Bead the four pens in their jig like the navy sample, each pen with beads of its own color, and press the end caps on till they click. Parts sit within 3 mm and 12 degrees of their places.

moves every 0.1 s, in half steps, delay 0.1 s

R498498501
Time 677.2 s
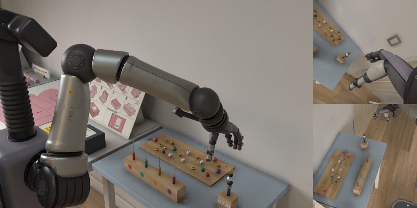C524 R542615434500600500575500566081t513490603i518589604m503590605r489590602e456552429

B500500503
B500502513
B501504526
B502505538
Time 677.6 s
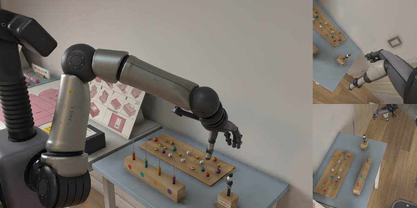C524 R541615439500600500573500569081t513490603i518589604m503590605r489590602e455552431

B502507549
B502508559
B502509568
B502510574
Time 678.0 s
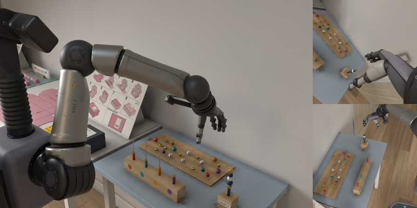C524 R533615465500600500560500580081t513490603i518589604m503590605r489590602e450552442

B502511577
B503511578
B503511577
B502510574
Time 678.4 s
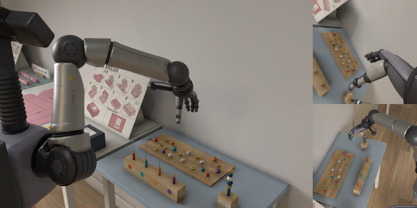C524 R517615497500600500540500592081t513490603i518589604m503590605r489590602e441552456

B502509569
B502508562
B502507552
B501506541
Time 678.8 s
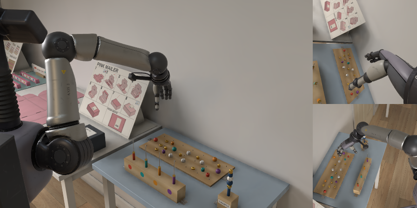C524 R498615519500600500523500597081t513490603i518589604m503590605r489590602e431552465

B501504529
B501502517
hold
hold
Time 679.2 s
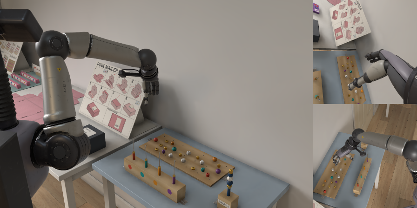C524 R491615526500600500517500599081t513490603i518589604m503590605r489590602e428552468

hold
hold
hold
hold
hold
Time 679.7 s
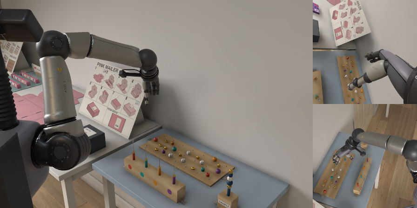C524 R492615526500600500517500599081t513490603i518589604m503590605r489590602e428552468

R497500499e503492501
Re505482504
Re507472505
Re513464507
Re515458508
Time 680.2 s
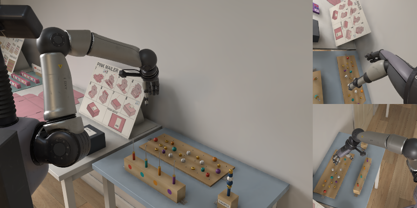C524 R492615526500600500517500599081t513490603i518589604m503590605r489590602e429548468

Re517454507
Re518456509
Re515460508
R498498501e513468507
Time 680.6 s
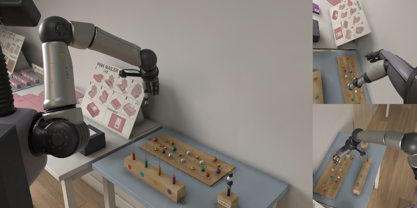C524 R492615526500600500517500599081t513490603i518589604m503590605r489590602e432541470

Re509478504
hold
hold
hold
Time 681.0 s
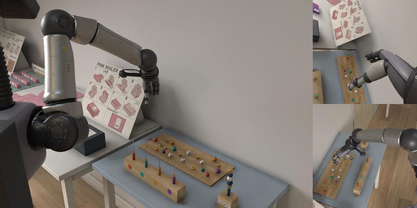C524 R492615526500600500517500599081t513490603i518589604m503590605r489590602e433538470

hold
Rm500497500
Ri498500500m500480498r500487501
Ri496500500m501457483r500463494
Ri496500500m502454463r502448471
Ri497500500m501471463r502460456
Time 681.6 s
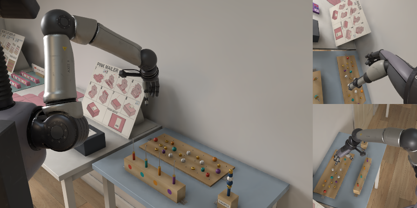C524 R492615526500600500517500599066t513490603i514589604m504547588r489551594e433538470

Rm501490478r502483464
Rr501497483
Rm500499495r500499494
R499500498t500502501i500498501r500500496
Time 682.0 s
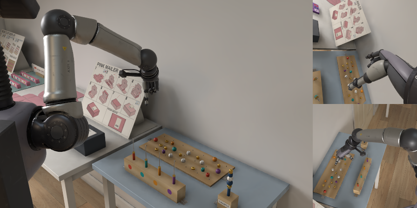C524 R492615526500600500517500599061t513489603i513589604m505537565r492534559e433538470

R508514494500502500500t500508501i500491500
R521536489500504500500t500511496i500489496
R539562485500508500500t500512494i500487490
R554584479500510500500i500489487
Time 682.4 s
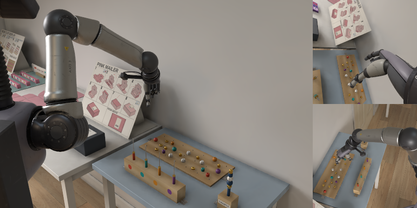C524 R495620524500600500519500598041t512502602i513575600m505537562r491534556e437538471

R564598476500512500500i500490491
R568606475500512500500i500495496
R568606475499512498500t499496489
R568606475499512498500t499500488i501497500e607544517
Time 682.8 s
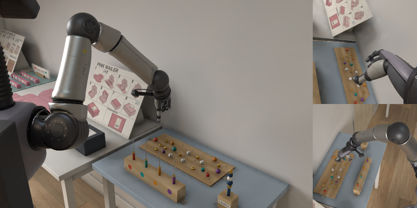C524 R506636521499600500525500597033t513506599i513566592m505537562r491534556e453543475

R567606477499512498500t500508491i500497500
R567606477500512500500t499500500
R569606476500512500500t500498500i500499500
R569606476500512500500t500502498
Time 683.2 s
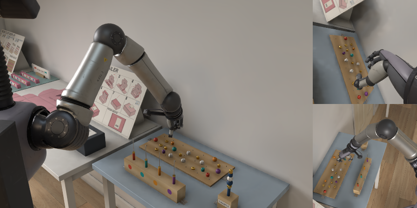C524 R517654517499600500531500595029t513509594i513563592m505537562r491534556e469552478

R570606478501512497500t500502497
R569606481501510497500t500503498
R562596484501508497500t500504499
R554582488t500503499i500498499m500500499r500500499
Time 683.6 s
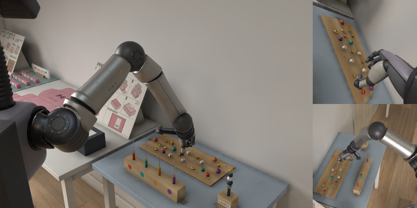C524 R528671514500600500537500593025t513512591i513563592m505537562r491534556e482566481

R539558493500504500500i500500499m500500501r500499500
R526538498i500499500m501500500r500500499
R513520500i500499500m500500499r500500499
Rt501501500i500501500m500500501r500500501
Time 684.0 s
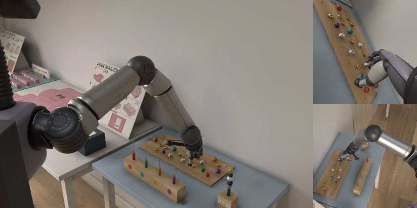C524 R534680514500600500538500592023t513514590i514562591m505537562r491534555e487575482

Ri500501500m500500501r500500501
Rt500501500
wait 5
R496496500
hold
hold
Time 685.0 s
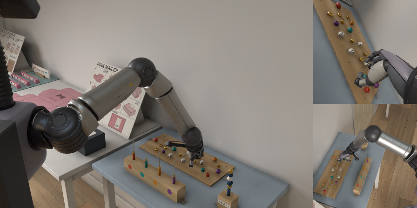C524 R534680514500600500538500592022t513516590i514563591m505537563r491534556e487575482

hold
R486496521500496500500t500502500i500498500
R473494545500490500500m500500499r500500499
R456490576500480500500r501500500
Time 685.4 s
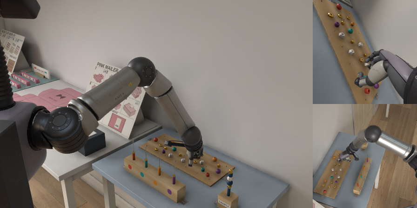C524 R533680516500600500536500593020t513517590i514562591m505537563r491534555e486575483

R444488598499474498500t500501500i500499500r500500499
R436488613502470499500r500500501
R435490619502470499500t500501500i500499500r500500499
R436492620502470499500i500500501m500500501r500500501
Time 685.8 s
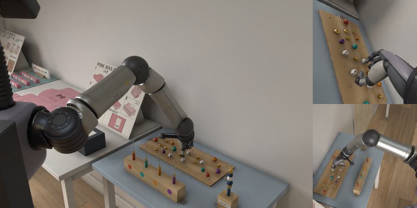C524 R523678533500600500522500598018t513518590i514560591m505537562r492534555e480576489

R436494620500470500500
R436496622500470500500
R441500622500472500500
R452504608500476500500
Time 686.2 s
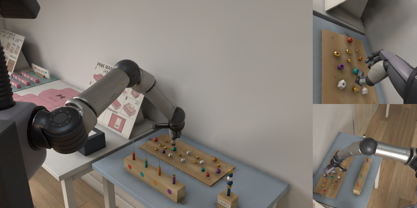C524 R514678553500600500505500600018t513519590i514561592m505537563r492534556e473583496

R465510585500484500500t500499500
R478512558502490499500
R489510535
R496506518
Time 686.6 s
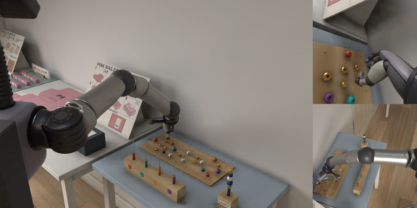C524 R509680565500600500498500600018t513518590i514561592m505537563r492534556e469592500

hold
R498500501500500500500
hold
hold
